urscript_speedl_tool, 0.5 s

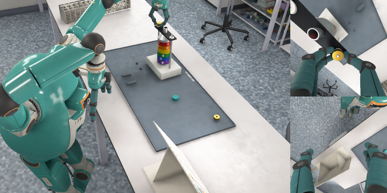R -148 741 828, 0 100 0, 21 0 98, 126, tips 0 -75 146, 12 74 147, -12 74 147. L 85 834 1594, 0 100 0, -94 0 33, 21, tips 0 20 146, 12 -19 146, -12 -19 147. Base. Camera 1108, 1 65 76, 100 -1 0

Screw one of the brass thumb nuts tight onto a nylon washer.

speedl(in_tool([0.000, 0.000, 0.000, 0.00, 0.00, 0.00]), a=5) # right
rq_move(0) # right
set_thumb([0.000, 0.000, 0.000]) # right
set_index([0.000, 0.000, 0.000]) # right
set_middle([0.000, 0.000, 0.000]) # right
speedl(in_tool([-0.004, -0.001, 0.000, 0.00, 0.00, 2.06]), a=5) # left
rq_move(249) # left
set_thumb([0.000, -0.037, -0.019]) # left
set_index([0.000, 0.031, -0.012]) # left
set_middle([0.000, 0.030, -0.013]) # left
set_base([0.000, 0.000, 0.000])
